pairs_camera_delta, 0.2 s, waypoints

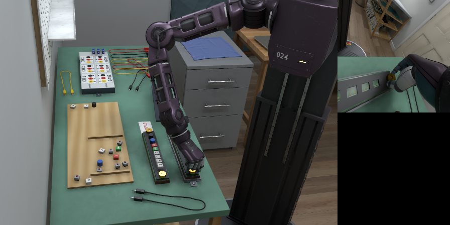R 82 192 1288, -7 84 54, 81 37 -47, 10, tips 11 23 104, 13 53 105, 5 38 52, -8 36 47, -18 35 43. Base. Camera 896, 7 -84 -54

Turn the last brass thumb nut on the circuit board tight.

position x=+0 y=+0 z=+1 rotation rx=+0.0 ry=+2.9 rz=+1.9 grip=-10 thumb thumb_x=+6 thumb_y=+33 thumb_z=-15 index index_x=+7 index_y=-34 index_z=-19 middle middle_x=+0 middle_y=-1 middle_z=+1 ring ring_x=+0 ring_y=+0 ring_z=+0 little little_x=+0 little_y=+0 little_z=+0 | base forward=+0 left=+0 turn_left=+0.0
